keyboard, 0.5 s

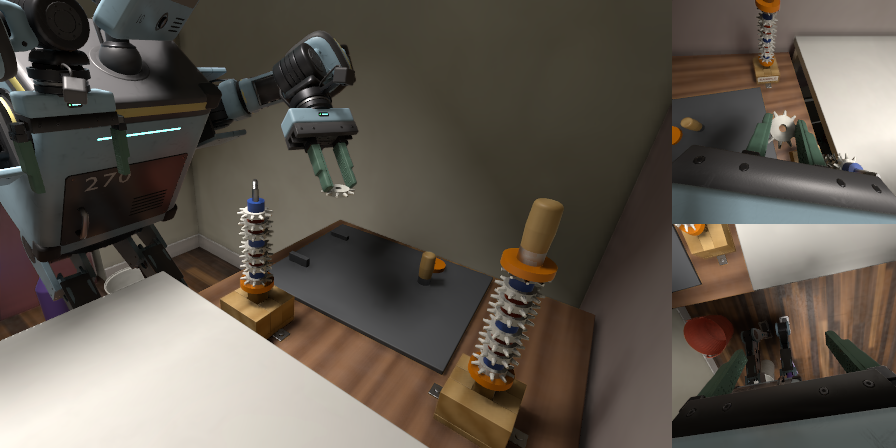R -374 201 538, 0 100 0, -56 0 -83, 110. L 17 186 546, 36 70 -61, -86 0 -51, 32. Base. Camera 1208, 3 43 90, 100 -7 0

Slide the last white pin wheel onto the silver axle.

L> a76 r39 s16 e21 x32
